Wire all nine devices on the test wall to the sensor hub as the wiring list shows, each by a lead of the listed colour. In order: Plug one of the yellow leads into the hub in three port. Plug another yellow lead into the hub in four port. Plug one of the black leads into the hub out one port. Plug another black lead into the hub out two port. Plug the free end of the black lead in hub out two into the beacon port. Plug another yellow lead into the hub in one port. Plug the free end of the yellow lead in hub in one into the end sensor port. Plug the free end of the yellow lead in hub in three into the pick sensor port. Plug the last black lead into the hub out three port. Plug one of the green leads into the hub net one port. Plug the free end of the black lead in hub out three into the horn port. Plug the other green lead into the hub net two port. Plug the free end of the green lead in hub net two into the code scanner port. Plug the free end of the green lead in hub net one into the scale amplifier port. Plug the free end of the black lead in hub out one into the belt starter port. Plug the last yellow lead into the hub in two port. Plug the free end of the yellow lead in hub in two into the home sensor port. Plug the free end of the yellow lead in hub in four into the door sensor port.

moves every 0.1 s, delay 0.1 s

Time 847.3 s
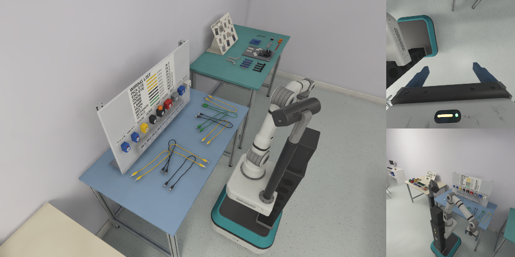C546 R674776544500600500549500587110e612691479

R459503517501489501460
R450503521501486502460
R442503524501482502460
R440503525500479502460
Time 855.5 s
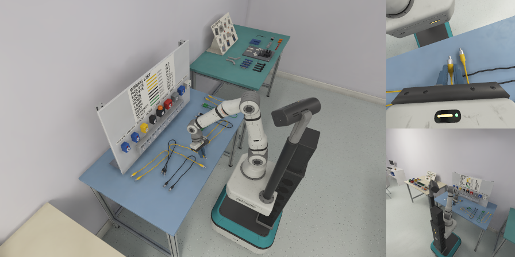C546 R513806475522594474425500434013e571693471

R470486509500535500500
R471490509500535500500
R472492508500535500500
R473494508500535500500
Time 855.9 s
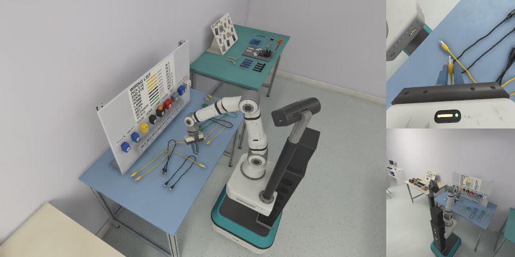C546 R502801478510594467404500471013e570693473

R473495509500535500500
R474495509500535501500
R474495509500535501500
R474494509500535500500
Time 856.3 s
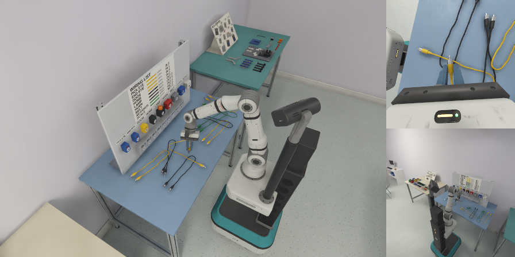C546 R492799481493594466402500520013e570694474

R475495510500535500500
R475495510501536500500
R476495510501536500500
R475495510500535500500
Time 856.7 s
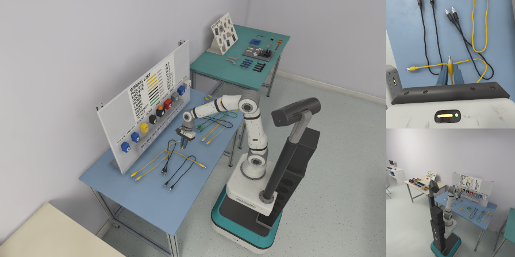C546 R480797486477594475427500568013e570694474

R475495511500535500500
R475495511500535500500
R476495511500535501500
R476495512500535501500
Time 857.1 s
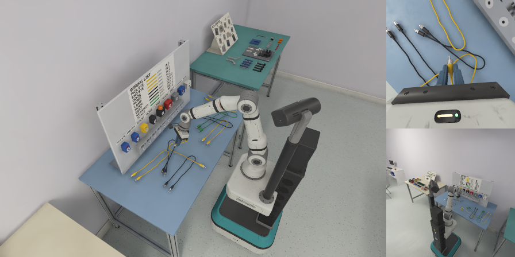C546 R472795489469594487462500592013e568694473

R475495512500534500500
R474495513500533500500
R473497514500532500500
R473499515501532500500
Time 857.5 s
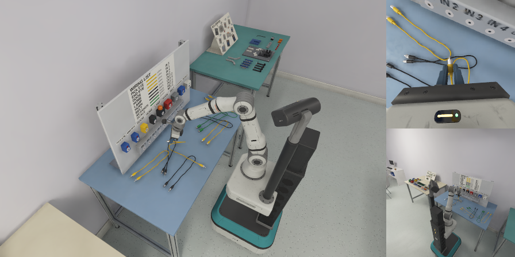C546 R461794494466594502507500600013e563696473

R469504516501532500500
R467508516500529500500
R472513514500519500500
R480514511
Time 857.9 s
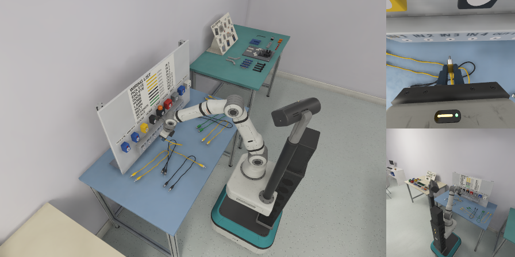C546 R449796501470594516546500589013e552701473

R490509506500501501500
R496503503
R499500500
hold
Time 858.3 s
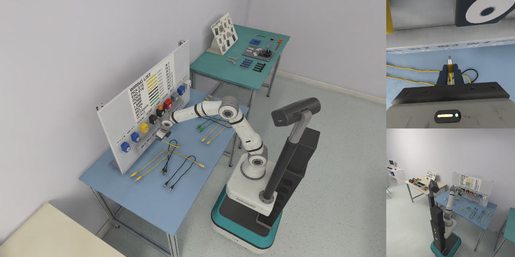C546 R445799503470594517549500587013e546704475

R500500500
hold
hold
hold
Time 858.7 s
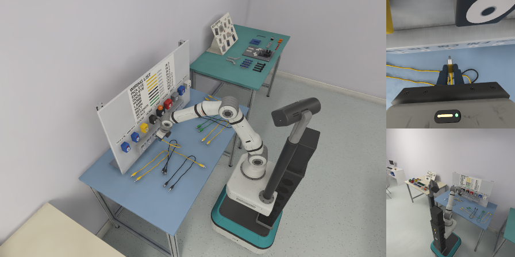C546 R445799503470594517548500587013e546705475

hold
hold
hold
hold
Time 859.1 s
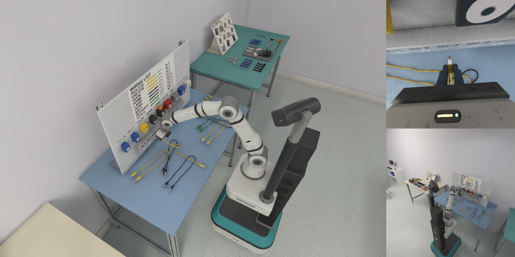C546 R445799503470594517548500587013e546705475

R498500501
R496499503
R495499504
R495499504
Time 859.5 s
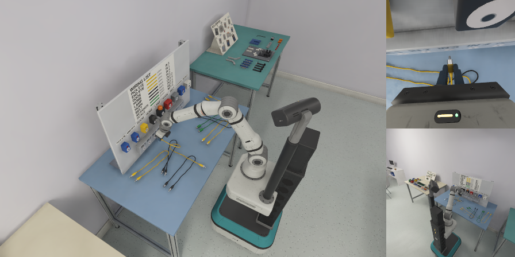C546 R444799503470594517548500587013e545705475

R495500503
R495500503
R495500503
R495499503
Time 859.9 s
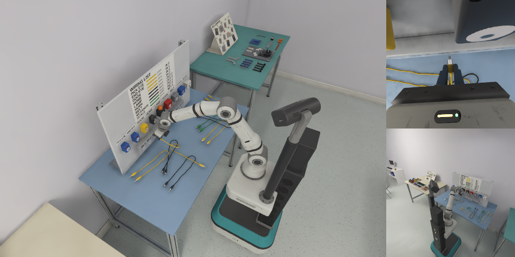C546 R442799505470594517549500587013e543706476

R495500503
R494499503
R494499503
R493499504
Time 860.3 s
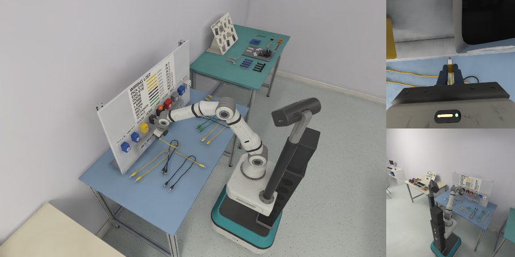C546 R440799506471594516549500587013e542707476

R492500504
R491500505
R491500505
R499500500500500500500
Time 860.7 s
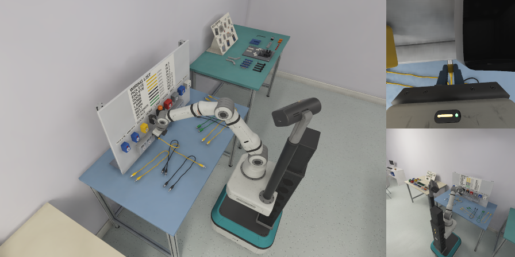C546 R439799506471594516549500587013e540708477

R499500500501500501500
hold
hold
hold
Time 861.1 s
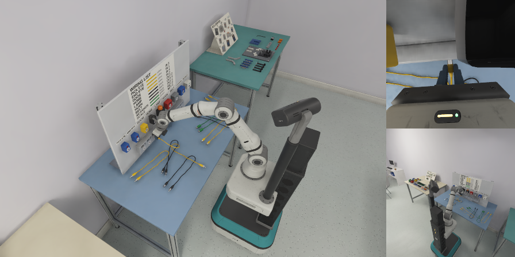C546 R439799506471594517549499587013e540708477

hold
R500499500500500501500
R501499499
R502499499
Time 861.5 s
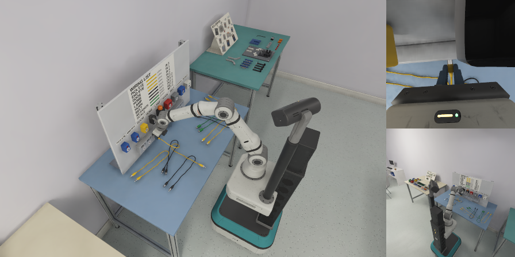C546 R439799506470594517549500587013e541708477

hold
hold
hold
hold
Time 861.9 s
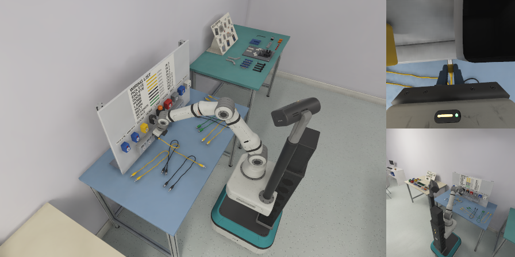C546 R439799506470594517549500587013e541708477

hold
hold
hold
hold
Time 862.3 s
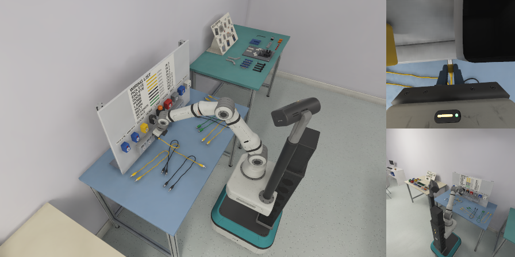C546 R439799506470594517549500587013e541708477

hold
hold
R501499500500500500500
hold
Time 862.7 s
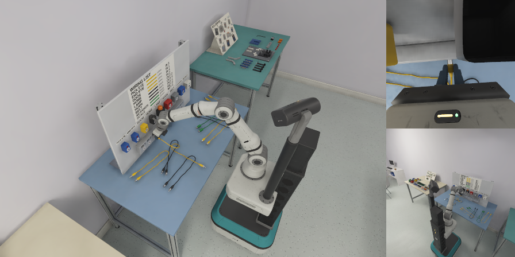C546 R439799506470594517549500587013e541708477

hold
hold
R500500500
hold
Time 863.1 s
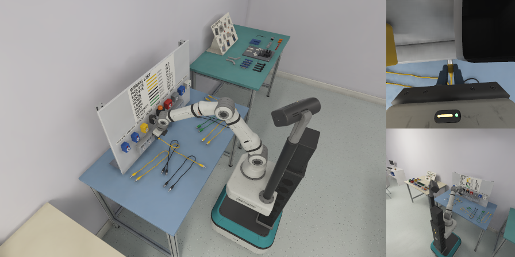C546 R439799506470594517549500587013e541708477

hold
hold
R500500500500500500515
R500500500500500500514
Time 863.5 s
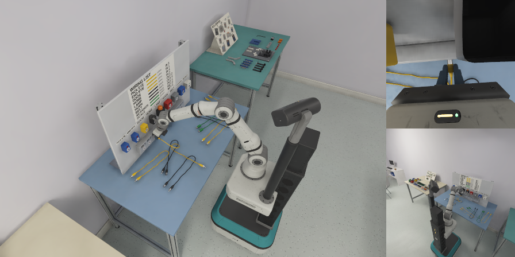C546 R439799506470594517549500587013e541708477

hold
hold
R502498500
R507490498
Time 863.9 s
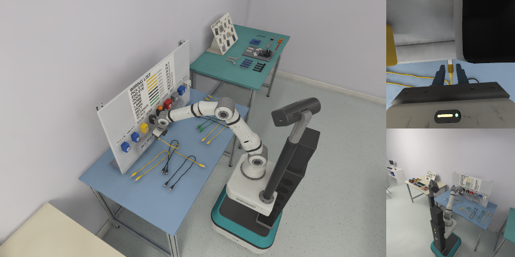C546 R439799506470594517549500587027e541708477

R515482496500499500500
R529478497500495500500
R542481501501490501500
R550490506501483502500
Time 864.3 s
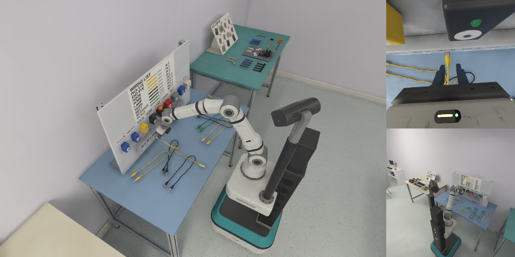C546 R447793505469594516545500589027e547704476

R551499508501478502500
R546505509500476502500
R541506508500476502500
R537506506500477502500
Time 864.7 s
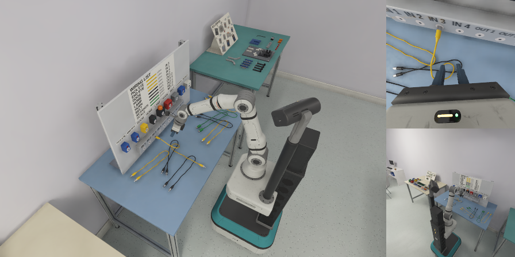C546 R466792508462592506517500599027e565695475

R535506506500477502500
R535505506500476502500
R537506507500475502500
R539506507500474502500
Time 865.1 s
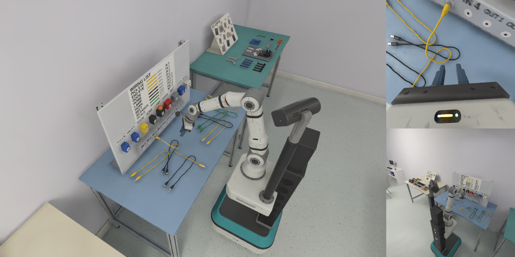C546 R481794511459591494485500599027e574693476

R542507507499473502500
R547508508499471503500
R553510509499470503500
R554514509499471502500
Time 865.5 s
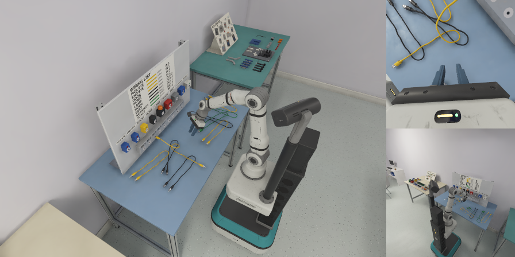C546 R498797514461589477449500586027e580692478

R549519509499476501500
R534523506499484500500
R519522504499491500500
R508515501
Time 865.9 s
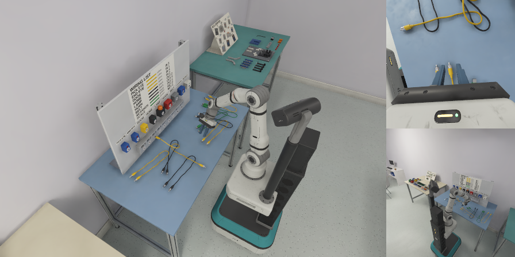C546 R516806517468588465426500568027e581693484

hold
hold
hold
hold
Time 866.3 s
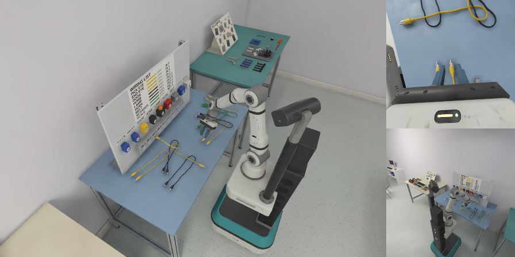C546 R517807517468588465426500567027e580693485

hold
R500500500
hold
hold
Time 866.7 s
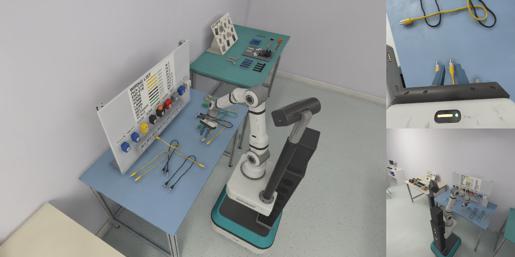C546 R517807517468588465426500567027e580693485

hold
hold
hold
hold
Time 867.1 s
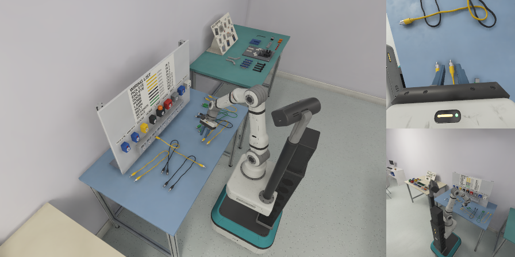C546 R517807517468588465426500567027e580693485

hold
hold
hold
hold
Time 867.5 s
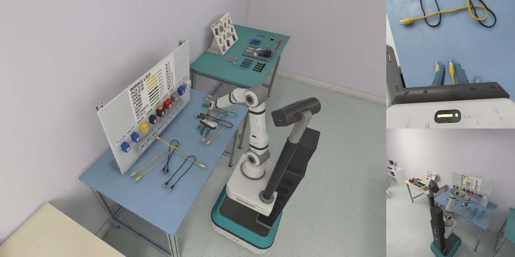C546 R517807517468588465426500567027e580693485

R500510501501497500500
R500519501501494500500
R499523500500494499500
R499519500500496499500
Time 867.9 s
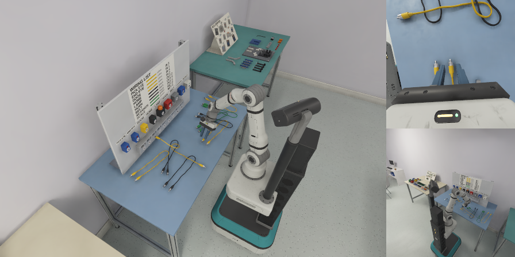C546 R517812518470588464423500563027e578694488

R500514500
R501510500
R501506500
R500503500
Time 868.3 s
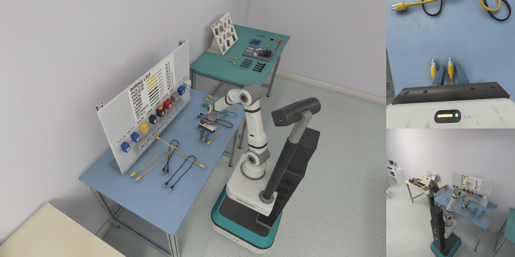C546 R517818518472589463421500561027e574696492

hold
hold
hold
hold
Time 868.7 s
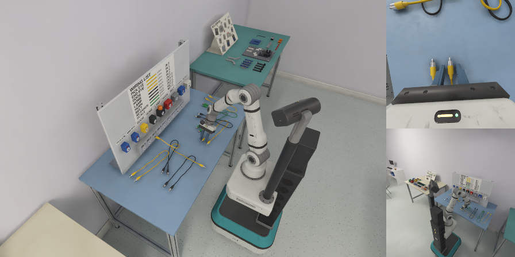C546 R516818518472589463421500562027e573696492

hold
R500500500500500500473
hold
hold
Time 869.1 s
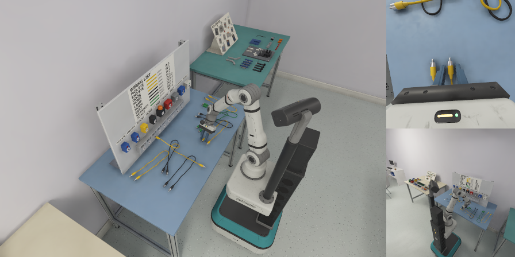C546 R516818518472589463421500562020e573696492

hold
R500498500
R499490500
R497479499500502501500
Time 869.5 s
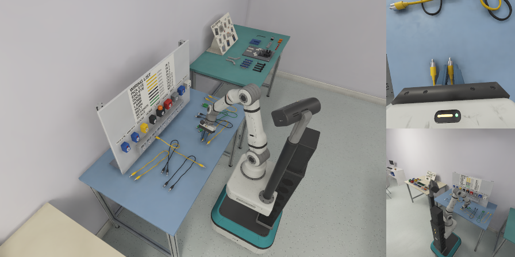C546 R516818518472589463421500562013e573696492

R485467498501510501500
R472461497500519500500
R458466496500527500500
R451475496499533500500
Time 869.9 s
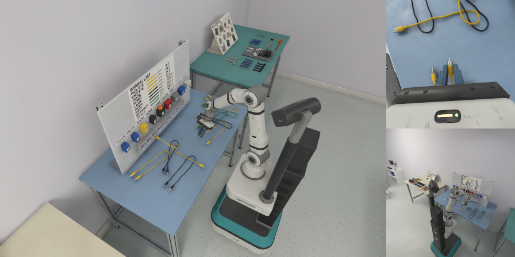C546 R509805517466589469433500574013e578693485

R449483496500535501500
R452487497500535501500
R457489497500532501500
R461491498500530501500
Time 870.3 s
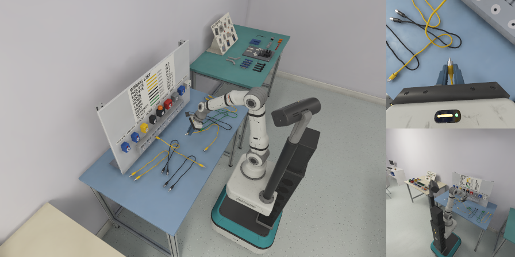C546 R489798515455589488474500597013e578692479

R466492498500527501500
R469492498500524500500
R471493499500521500500
R472494499500520500500
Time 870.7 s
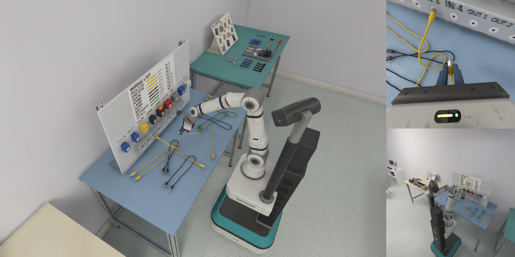C546 R476795514454589505509499600013e574693476

R471495499500520501500
R468496499500520501500
R463501501500519500500
R461506504500518500500
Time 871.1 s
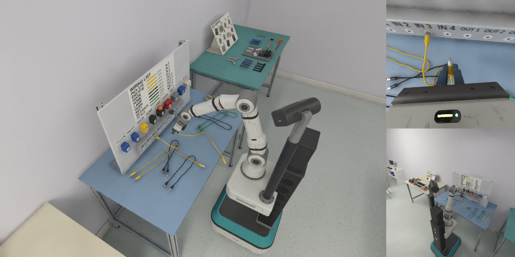C546 R463793514456588517536499593013e567695476

R466511506500513500500
R476514506
R487510505
hold
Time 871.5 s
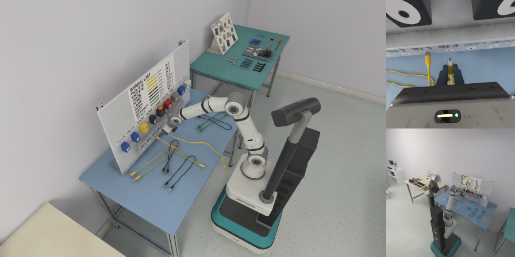C546 R451798516460589523549499587013e554700477

R499500500
hold
hold
hold
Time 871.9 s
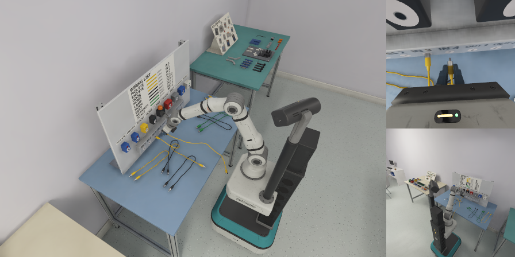C546 R450798516459588523549499587013e552701478

hold
hold
hold
R500500501
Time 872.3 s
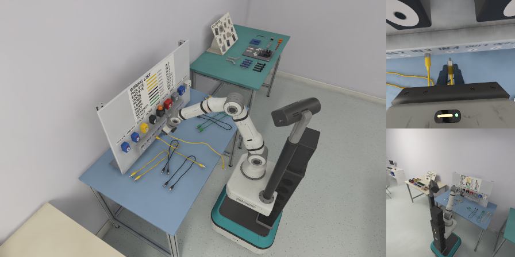C546 R451798516459588523549499587013e552701478

R498500502
R496500503
R495500503
R495500503
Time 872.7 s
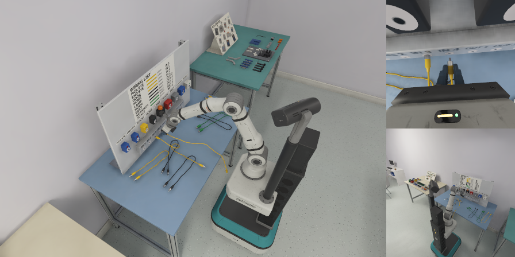C546 R449799517459588523549499587013e551702478

R495500503
R495500503
R495500503
R495500503
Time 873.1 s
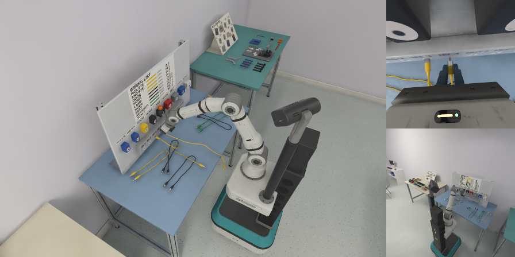C546 R447799518460588523549499587014e550703479

R495500503
R494499503500500501500
R493499504
R492499505
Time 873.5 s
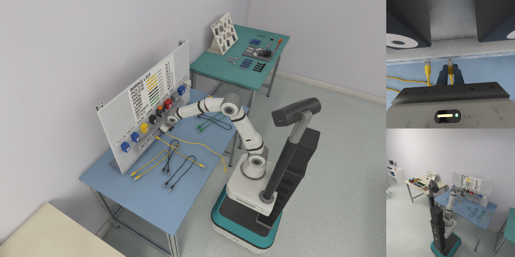C546 R446799519460589523549499587013e549703480

R491499505
R491499505
R500500500500500500500
R499500500501500501500
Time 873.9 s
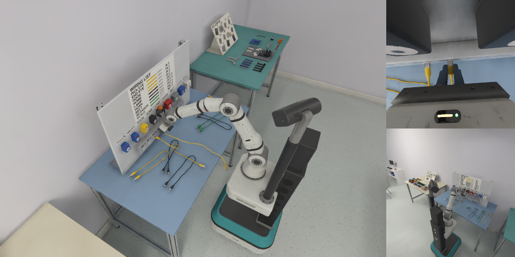C546 R445799519461589522549500587013e547704480

hold
hold
hold
hold
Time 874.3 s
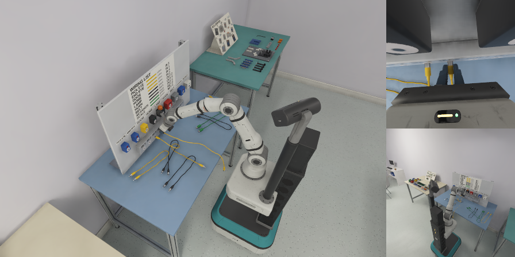C546 R445799519460589523549499587013e548704480

R500499500500500501500
R502499499
hold
hold
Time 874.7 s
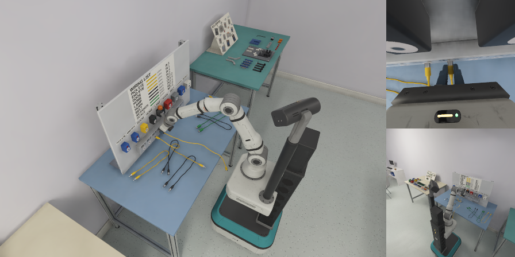C546 R445799519459588523549499587013e548704480

hold
hold
hold
hold
